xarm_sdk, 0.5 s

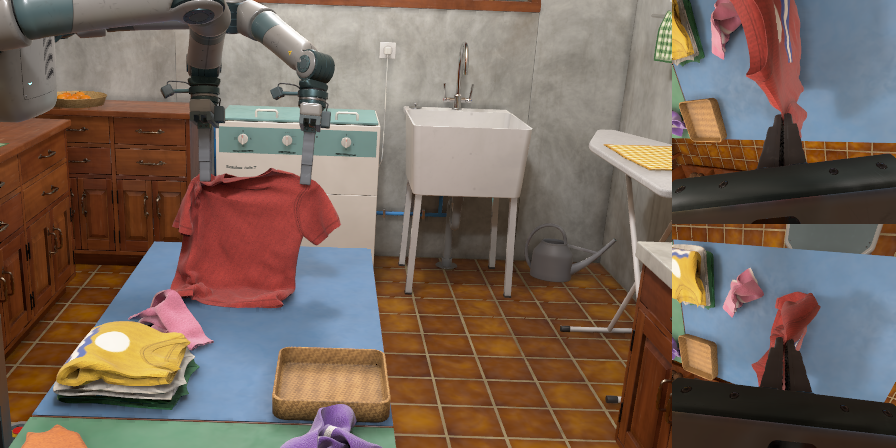R 472 49 1047, 5 -31 -95, -1 95 -31, 5. L 700 53 1047, -5 -30 -95, -1 95 -30, 3. Base. Camera 770 -1662 1476, 0 96 -30, 100 1 3
right.set_servo_cartesian([472.4, 49.1, 1047.5, -162.0, 2.9, -178.7])
right.set_gripper_position(30)
left.set_servo_cartesian([699.8, 52.6, 1047.0, -162.4, -3.0, 179.7])
left.set_gripper_position(17)
base.move(0.0, 0.0, 0.0)

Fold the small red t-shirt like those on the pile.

right.set_servo_cartesian([470.3, 114.7, 985.6, -162.9, 2.9, -178.8])
right.set_gripper_position(42)
left.set_servo_cartesian([698.4, 117.1, 986.4, -162.9, -2.8, 179.7])
left.set_gripper_position(0)
